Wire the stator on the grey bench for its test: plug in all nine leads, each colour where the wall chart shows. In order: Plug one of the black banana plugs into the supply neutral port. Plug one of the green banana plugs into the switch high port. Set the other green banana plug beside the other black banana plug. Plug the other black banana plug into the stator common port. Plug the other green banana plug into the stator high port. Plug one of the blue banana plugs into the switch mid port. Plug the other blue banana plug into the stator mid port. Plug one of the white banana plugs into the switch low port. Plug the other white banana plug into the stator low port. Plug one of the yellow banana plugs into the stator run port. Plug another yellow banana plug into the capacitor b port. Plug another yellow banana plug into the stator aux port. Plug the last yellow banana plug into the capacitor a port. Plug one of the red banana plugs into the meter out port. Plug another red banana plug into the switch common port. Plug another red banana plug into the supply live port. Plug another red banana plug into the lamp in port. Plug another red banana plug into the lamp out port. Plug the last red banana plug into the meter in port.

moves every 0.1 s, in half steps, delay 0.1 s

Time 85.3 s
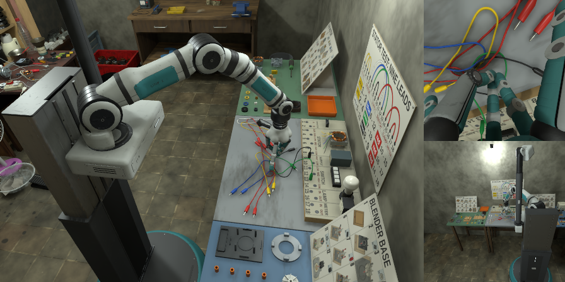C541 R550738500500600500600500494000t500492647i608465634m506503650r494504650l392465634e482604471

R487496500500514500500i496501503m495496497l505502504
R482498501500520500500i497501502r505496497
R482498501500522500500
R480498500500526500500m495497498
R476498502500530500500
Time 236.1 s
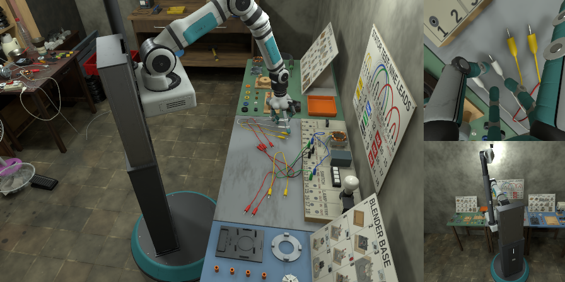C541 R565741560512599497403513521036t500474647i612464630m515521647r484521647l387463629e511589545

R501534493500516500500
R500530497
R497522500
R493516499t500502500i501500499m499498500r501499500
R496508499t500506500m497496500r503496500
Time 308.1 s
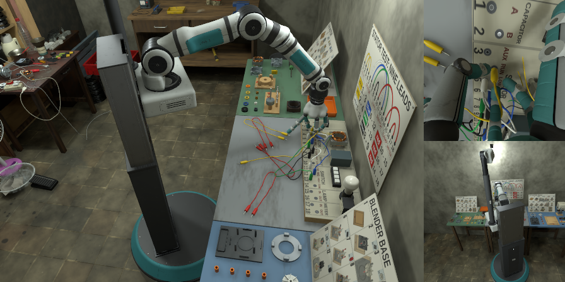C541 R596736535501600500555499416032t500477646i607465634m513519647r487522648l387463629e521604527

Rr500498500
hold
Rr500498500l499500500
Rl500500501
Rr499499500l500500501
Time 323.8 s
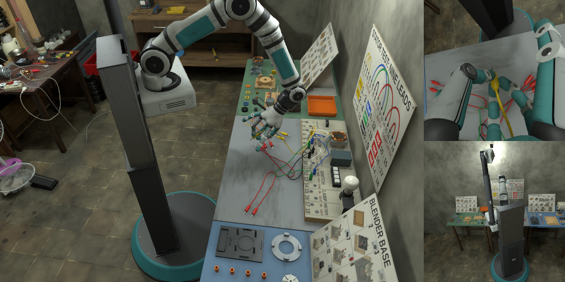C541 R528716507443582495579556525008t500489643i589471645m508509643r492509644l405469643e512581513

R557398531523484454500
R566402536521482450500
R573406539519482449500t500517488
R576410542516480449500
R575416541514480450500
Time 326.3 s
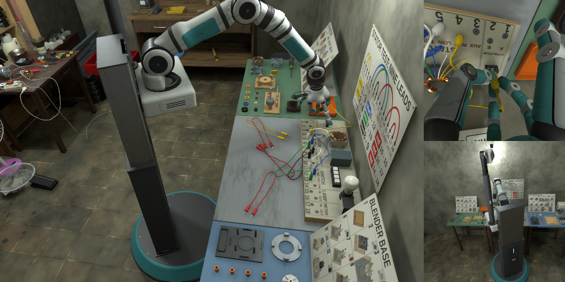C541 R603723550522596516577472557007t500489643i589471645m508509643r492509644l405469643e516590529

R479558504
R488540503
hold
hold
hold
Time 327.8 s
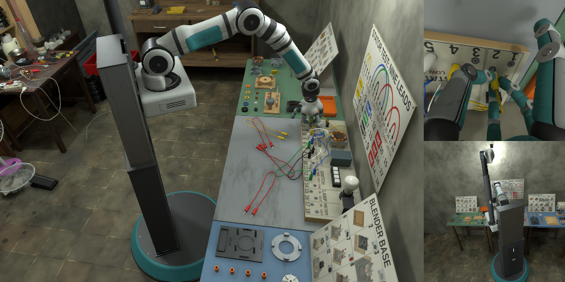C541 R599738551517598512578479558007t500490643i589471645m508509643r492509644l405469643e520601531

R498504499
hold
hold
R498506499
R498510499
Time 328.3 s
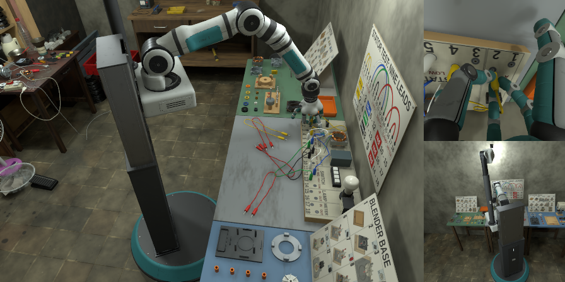C541 R599739551517598512578479558007t500490642i589471645m508509643r492509644l405469643e520602531

R497516498
R495514496
R492516497
R492520497
R495520496
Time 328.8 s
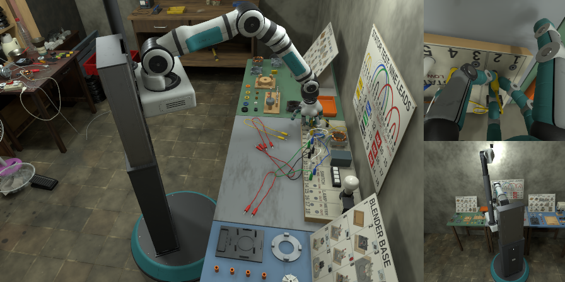C541 R598741551518598512578478558007t500490642i589471645m507509643r492510644l405469643e520603531

R498520496
R495518494
R493520492
R492522494
R494522498
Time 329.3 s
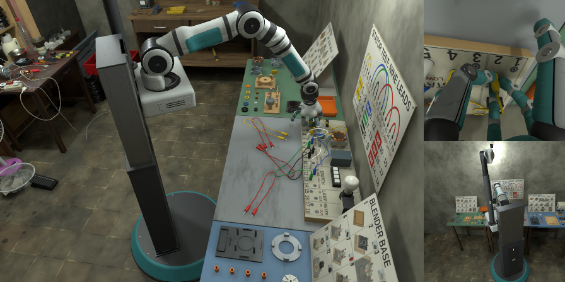C541 R598742551519597513578478558007t500491642i589471645m508510643r492510644l405469643e521604531

Rt500520485
hold
hold
R497510498t500518487i502500499m488485488r512484487l495498497
R498502499t500506496i511497493m495494496r506493495l487495490
R498500499t500492503i515495491m502505502r498504501l484495488
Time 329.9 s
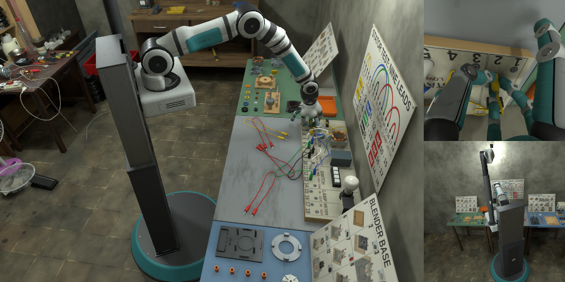C541 R598742551518598512578478558007t500491642i590471645m508509643r492510644l404469643e520604531

Rt500487505i520494487m505509504r495508503l486495489
R498500496t500486505i515495489m506510504r495509503l485495488
R499494494t500491503i510497492r496508502
R499486492t500493503m502503501r498503501l487496488
R501478493502500501500t500495502r500501500l487496488
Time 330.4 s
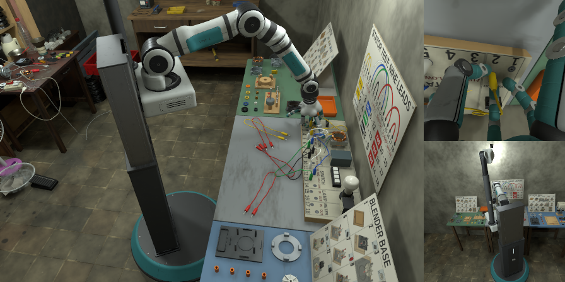C541 R598741552517598512578479559030t500478646i612464630m513519647r486519647l396466637e520604532

R502468494504500508500t500499500m500499500l488496489
R500458497505498519500t500502499l495499496
R499450502508496529500r500499500l497499497
R496446505509494535500l501500500
R495442506510496536500
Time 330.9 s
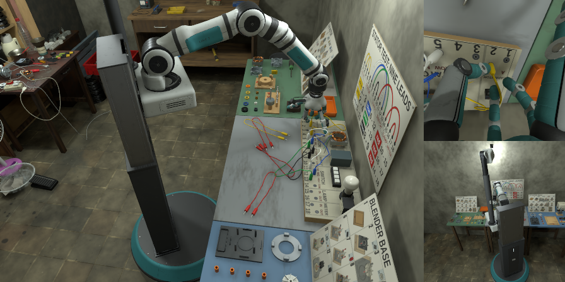C541 R598731551501599517580489559030t500477647i613464629m514518647r486519647l386463628e520602529

R494440508513498533500
R490438510510500520500r501500500
R487444510t500499500m501501500r500501500l500500501
R484464498501494498500t500497500m502503500r498503500
R484488482501484496500r498503500l500500501
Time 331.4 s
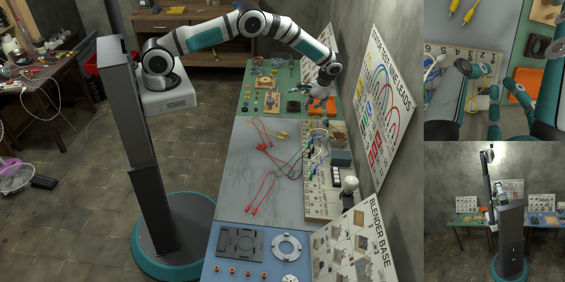C541 R596716554483596523580499560030t500477647i613464629m514518647r486518647l387463628e520602528

R484500475500472490500
R484504475501460486500t500499500
R477504474499450482500l499500499
R472504474498444480500
R467504477495442481500
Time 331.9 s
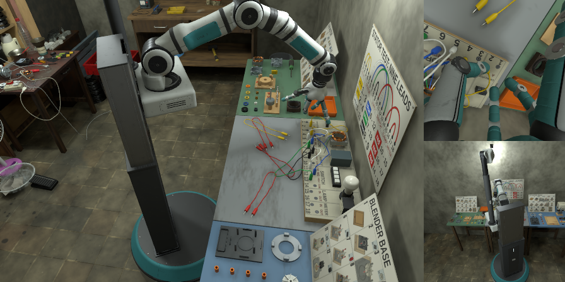C541 R591716547488598518553491584036t500474647i613464629m516521647r485521647l388463630e518594526

R466506481491440483500
R463508489492440484500
R462510496494442485500
R460510502495442486500
R460508502494442488500
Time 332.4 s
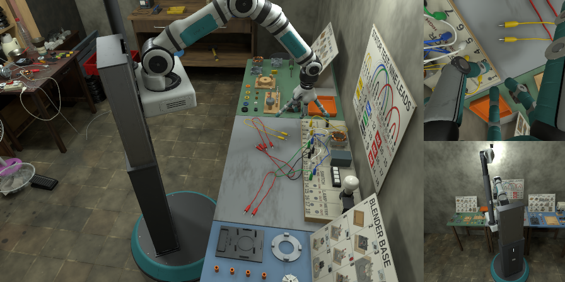C541 R582719544497600508498492600036t500474647i613464629m516521647r484521647l389464631e513584528

R460508502493442489500
R462510501490442490500
R462512496490442490500
R465514493489442491500
R472520491488444493500
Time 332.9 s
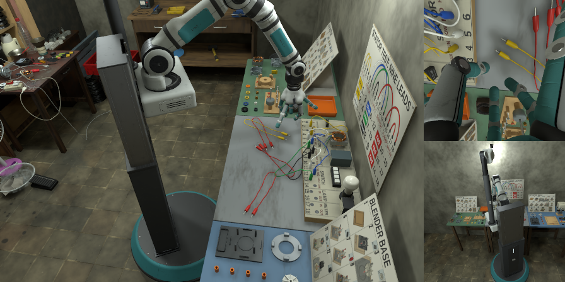C541 R572722544505600500445502583036t500474647i613464629m516521647r484521647l389464631e509578531

R479522491488450493500
R483522492489460494500
R486522495492470497500
R482536491496482499500
R474554488
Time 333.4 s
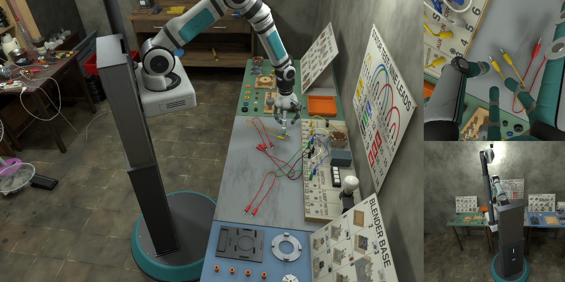C541 R567729542511599494417512555036t500474647i613464629m516521647r484521647l389464631e509579534

R476556489
R482544491
R489524494
R494506498
hold
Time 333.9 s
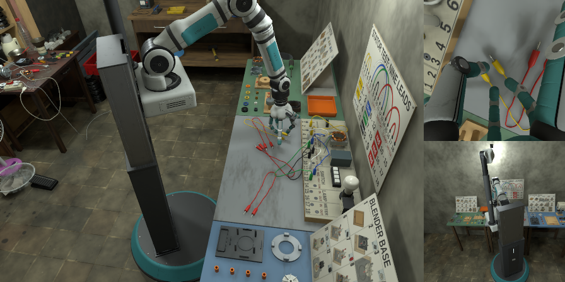C541 R562740540510599493417512554036t500474647i613464629m516521647r484521647l389464631e513586534

hold
R497514490
R495530486
R496534489
R498528496
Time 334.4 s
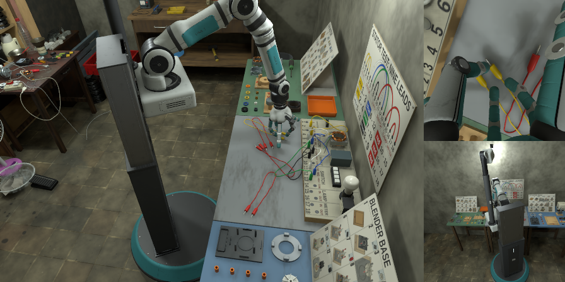C541 R562745539510599493417512554036t500474647i613464629m516521647r484521647l389464631e514589534

R496522499
R494516501t500502500m498498500r502498500
R496510502t500505500m496495500r503496500
R498506499t500505500r503496500
Rt500501499m499500499r501500499l499500499
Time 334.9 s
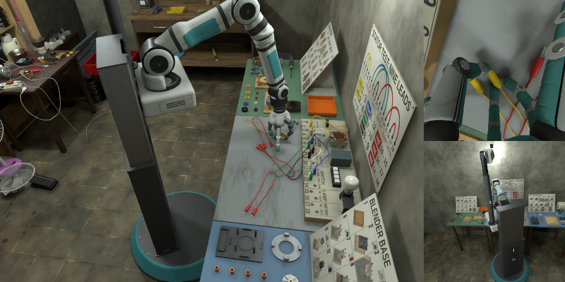C541 R561749539510599493417512554030t500477647i613464629m514517647r486518646l389464631e516593535

R501504496t500501498i498500502m500500499r501500499l501500501
R501504496i496501504r500500499l502501502
R501502496t500504500i495501504m499498500r502498500l503501503
R502502497t500503500i496501504
R504502495498498499500l503501502
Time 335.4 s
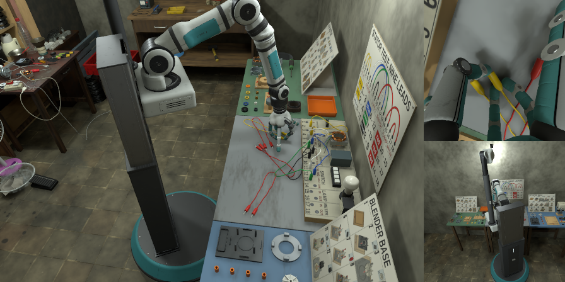C541 R562750539510599493417512554026t500479645i608465634m512517645r488518645l391465633e516593534

R501502496495498496500
R501502496494496495500i500501500l502501501
R500502497493498492500i499501501r500499500l504501503
R497500498493502489500i498501501l505502503
R497500498494502488500i498500502l504501503
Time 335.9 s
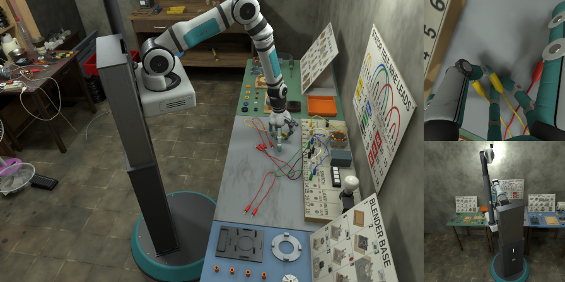C541 R562749538515598489417518552022t500480645i606466635m511515645r489516645l396466636e516593536

R498500499496502489500
R496500499495502491500i497501502
R497498500490502490500t500501499i499500501
R498498499490500487500
R497498498491500485500i499500500
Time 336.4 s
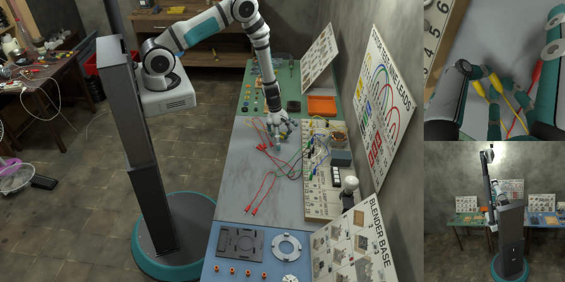C541 R562749538524596482420530552022t500480645i604466637m511515645r489515645l399467638e515593539

R496498499490500480500i502500499
R494498501487500475500t500501500
R496498502490498480500i499501500
Ri499500501r501501500
Rm499501500
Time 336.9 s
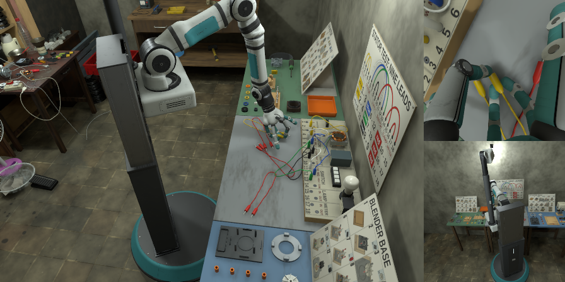C541 R562749539539588475426547548022t500481645i604467637m512514645r489515645l399467638e513594545

Ri498500501
Ri500500499
R496500499495500491500i501500499
R493498502484500478500t500499500m501500500r499500500
R492498504481500470500i500500501m501500500r500501500
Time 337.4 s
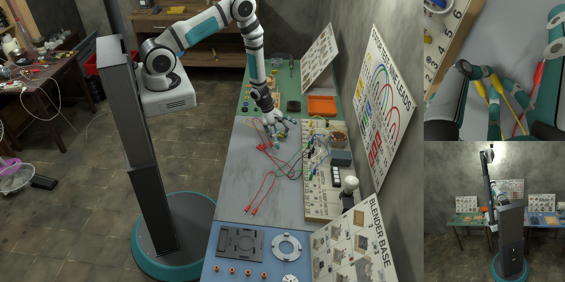C541 R561749539544585472428552546021t500481645i604466637m511515645r489515645l399467638e513595547

R492500504482500468500i500500501
R492500501482500468500r500501500
R492500501479500468500t500501500
R494500501484500478500r500501501
Rm499502501
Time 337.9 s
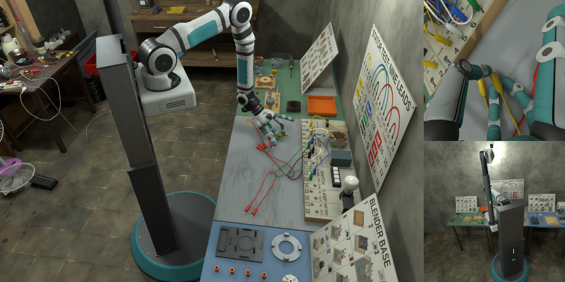C541 R560748540565564459446577534020t500481645i603467638m512513645r489513644l399467638e511605559

Rr499503502
Rm499503501r499504502
Rm499503501
Rm499504501r500505502
Rt500498501i508497493m499505502r499506502l489497491
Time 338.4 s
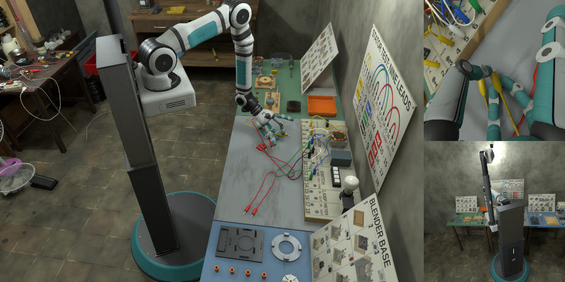C541 R560747540566562458448578533020t500481645i602467638m512513645r489513645l399467638e510607561

Rt500501501i510497491m498501502r501501502
Rt500502501m497500501r502500501l490497492
Rt500504501m497498501r502499502
Rt500500499m498501500r500501500
Rt500505497i504499497m496497497r503498498l502501502
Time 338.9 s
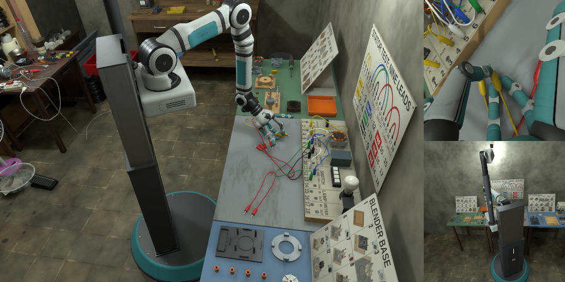C541 R560748540566562458448578533017t500483647i608465634m511512647r489512646l387463629e510607561

Rt500512492i501499499m492492493r507492493l505501504
Rt500518489i497501502m489487489r511488490l506502505
Rt500514491i494502505m490489491l506502505
Ri494502505m491489492l506502505
Ri494502505l506502505
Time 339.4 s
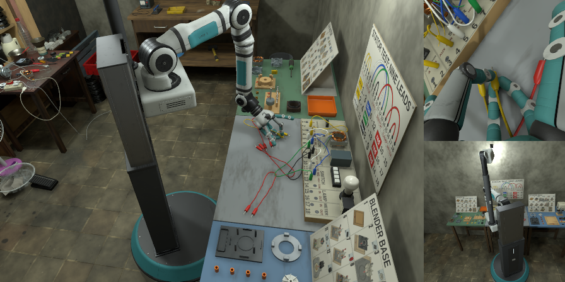C541 R560748540566562458448579533008t500489643i606466635m508509644r491509644l393465634e510608561

Ri494502504l506502504
Ri496501502l506502504
Ri498500501m490490492r509490492l506502504
R497486498t500516489i496501502m488487489r511487490l507502504
R496470499i494502504l507502504
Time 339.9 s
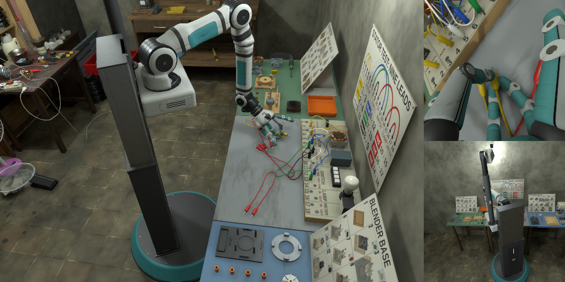C541 R560748540566562458448579533008t500489643i599468640m508509644r491509643l402468641e510608561

R492450501
R488434503i496502502r512487489l504501502
R486428505503504500500i498501501l503501501
R485428506506508502500l503501501
R483428509514514505500i498500501
